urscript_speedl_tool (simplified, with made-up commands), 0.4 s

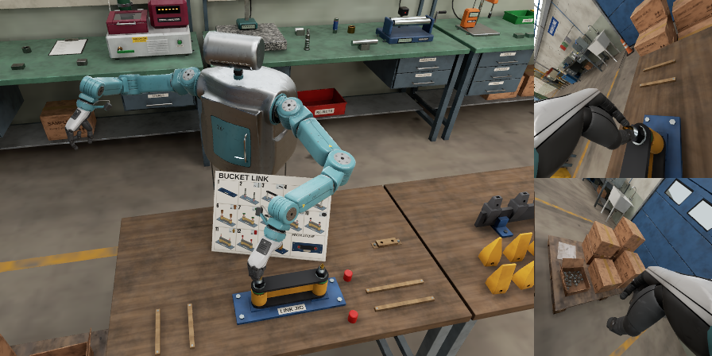R -703 845 1273, 0 100 0, -66 0 -75, 26, tips 15 19 124, 15 75 125, 6 44 74. L -9 959 742, 1 100 0, 54 -1 84, 0, tips 16 -36 124, 16 -57 125, 6 -44 65. Base. Camera 1118, 1 62 79, 100 -2 0

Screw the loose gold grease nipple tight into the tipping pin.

right: speedl(in_tool([0.000, 0.000, 0.000, 0.00, 0.00, 0.00]), a=5)
right: rq_move(186)
right: set_thumb([0.000, 0.000, 0.000])
right: set_index([0.000, 0.000, 0.000])
right: set_middle([0.000, 0.000, 0.000])
left: speedl(in_tool([-0.002, 0.000, 0.000, -0.02, -0.01, 1.61]), a=5)
left: rq_move(255)
left: set_thumb([0.000, 0.000, 0.000])
left: set_index([0.000, 0.000, 0.000])
left: set_middle([0.000, 0.000, -0.003])
set_base([0.000, 0.000, 0.000])
